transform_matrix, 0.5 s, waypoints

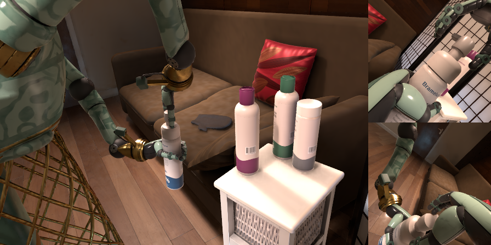R 344 -96 869, -9 5 -99, 30 95 2, 61, tips 13 2 105, 18 77 105, 3 76 105. L 344 -133 774, 15 -99 1, -99 -15 0, 3, tips 15 -26 101, 18 -47 102, 3 -37 102. Camera 125 -667 1162, 36 81 -46, 88 -46 -11
right matrix: -0.950 0.297 -0.095 0.344 0.293 0.955 0.048 -0.096 0.105 0.018 -0.994 0.869; gripper: 0.061; thumb: 0.013 0.002 0.105; index: 0.018 0.077 0.105; middle: 0.003 0.076 0.105
left matrix: -0.003 -0.989 0.151 0.344 0.013 -0.151 -0.988 -0.133 1.000 -0.001 0.013 0.774; gripper: 0.003; thumb: 0.015 -0.026 0.101; index: 0.018 -0.047 0.102; middle: 0.003 -0.037 0.102

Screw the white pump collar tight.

right matrix: -0.727 -0.658 -0.198 0.341 -0.647 0.752 -0.126 -0.096 0.232 0.037 -0.972 0.860; gripper: 0.062; index: 0.018 0.076 0.105; middle: 0.003 0.077 0.106
left matrix: -0.002 -0.989 0.150 0.345 0.010 -0.150 -0.989 -0.134 1.000 -0.001 0.010 0.774; gripper: 0.000; thumb: 0.017 -0.048 0.093; index: 0.017 -0.037 0.098; middle: 0.005 -0.031 0.099
